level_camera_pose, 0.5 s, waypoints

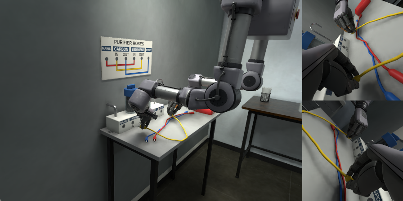R 141 375 1055, -39 92 2, -74 -30 -60, 7, tips 13 34 124, 21 57 126, 5 55 125, -12 43 55, -28 40 51. L -16 375 860, -17 95 28, -41 19 -89, 6, tips 12 -33 124, 21 -55 126, 5 -54 125, -12 -43 55, -28 -40 51. Base. Camera 421, 1 27 96, 100 -4 0
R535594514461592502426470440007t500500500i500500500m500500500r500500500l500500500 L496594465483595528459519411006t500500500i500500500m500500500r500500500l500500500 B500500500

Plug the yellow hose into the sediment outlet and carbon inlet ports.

R521595512455589487450464421000t509544475i498474487m500478486 L490595473493593535433522429000t511454474i498528485m500520487r500501501l500499499
